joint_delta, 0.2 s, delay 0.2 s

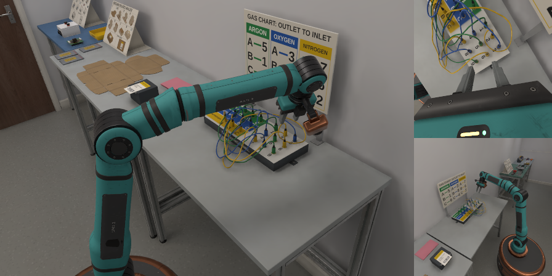R joints 18 9 79 26 91 91, 752 -117 1078, 14 41 -90, 95 -32 1, 40. Base. Camera 20 -823 1717, 41 71 -57, 83 -55 -8

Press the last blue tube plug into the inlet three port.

R506476498444532503500 B500500500
